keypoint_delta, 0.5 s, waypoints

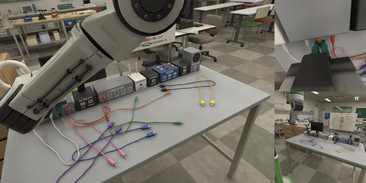R -423 522 675, -10 98 18, 88 0 47, 12. Base. Camera 1371, -4 53 85, 100 7 0

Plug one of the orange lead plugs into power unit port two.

R495500509508500507488500496 B500500500
